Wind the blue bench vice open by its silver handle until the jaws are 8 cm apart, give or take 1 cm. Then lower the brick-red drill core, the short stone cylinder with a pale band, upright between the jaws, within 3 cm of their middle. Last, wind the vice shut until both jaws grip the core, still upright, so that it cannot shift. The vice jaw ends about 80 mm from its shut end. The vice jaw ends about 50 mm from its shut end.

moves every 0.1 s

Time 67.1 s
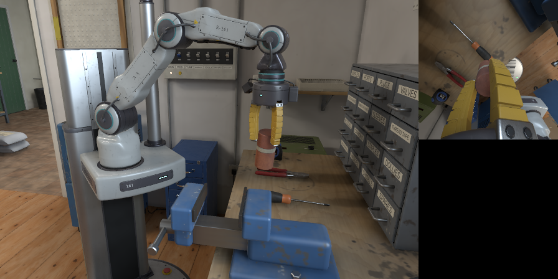C518 R537557428500600500432500426047e476491455

R478471461500511500500
R476478458500512500500
R474486456500512500500
R474493455500513500500
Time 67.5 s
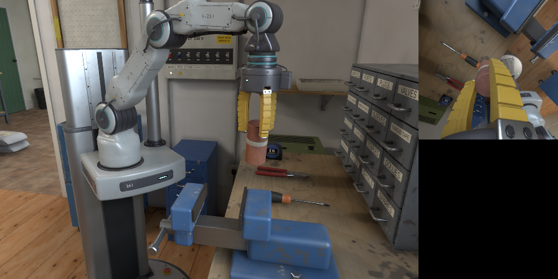C518 R527547410500600500421500439047e472491447

R474497454500513500500
R474500454500513500500
R473501454500513500500
R473501454500512500500
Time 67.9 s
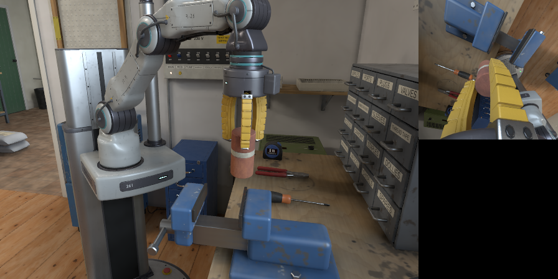C518 R518547393500600500412500453047e469495436

R474501456500511500500
R480501465500509500500
R486500477500506500500
R493499489500503500500
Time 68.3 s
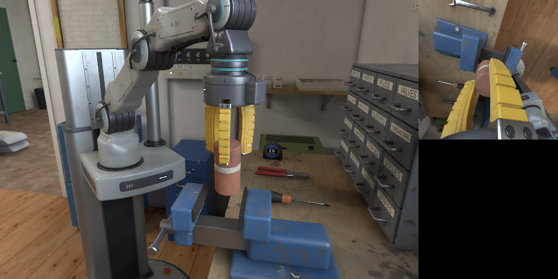C518 R508548375500600500405500468047e467503425

hold
hold
hold
hold
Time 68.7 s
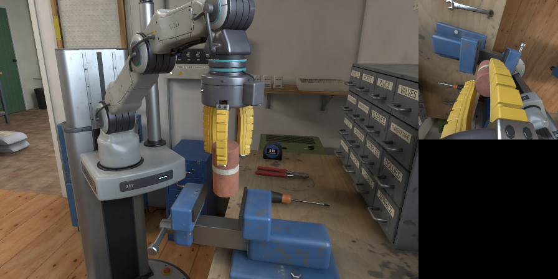C518 R508548375500600500405500469047e468504424

hold
R499498502
hold
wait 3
R498499500
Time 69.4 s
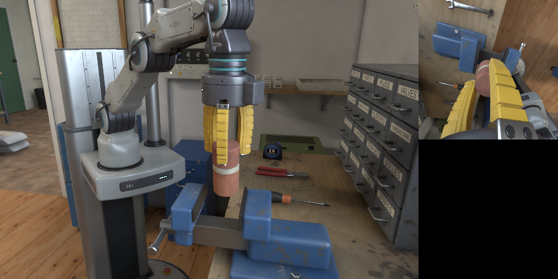C518 R508548375500600500405500469047e467504425

hold
hold
R498511497
R498523495500501500500
R498530496
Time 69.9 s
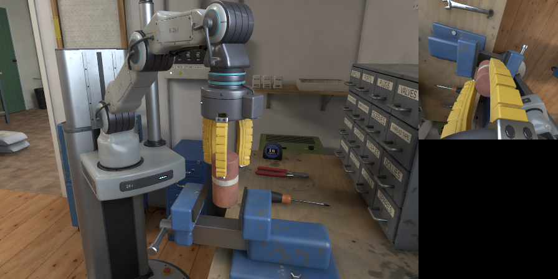C518 R507555374500600501405500469047e467503425

R498528499
R498522500
R499515500
R499509500
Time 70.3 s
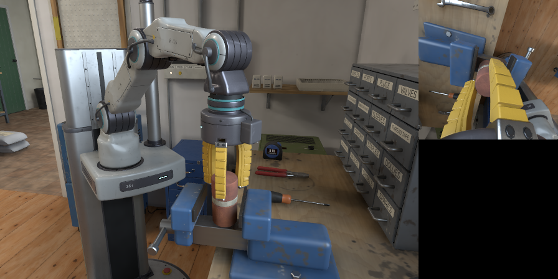C518 R507564373500600500405500469047e466502425

R499506500500500500521
R499506500
hold
hold
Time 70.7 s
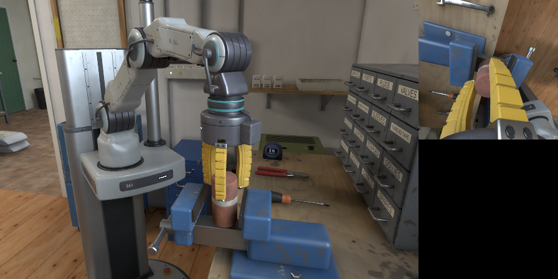C518 R507564374500600500405500469049e466502426

hold
hold
hold
hold
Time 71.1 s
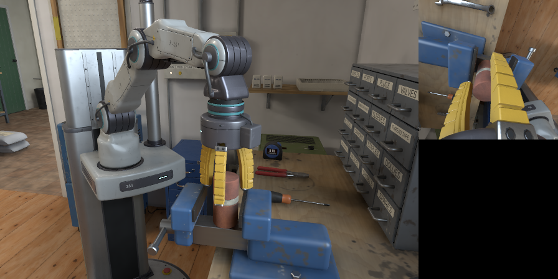C518 R507566373500600500405500469067e466502425

R499497500500500500518
R499485500
R498470500499500499528
R492456499496501497500
